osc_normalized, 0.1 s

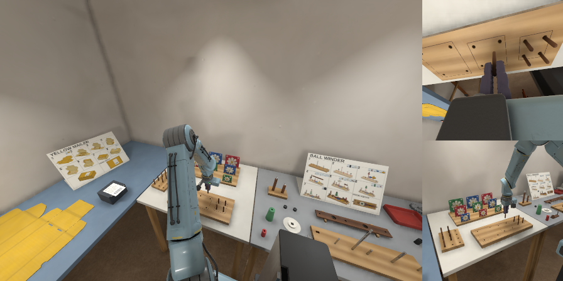R 204 -475 122, 0 0 -100, -100 -1 0, 6. Base. Camera -29 100 816, 30 -82 -49, -94 -34 0

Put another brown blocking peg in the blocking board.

[-0.012, 0.001, -0.070, 0.000, 0.000, 0.000, 1.00, 0.000, 0.000, 0.000]
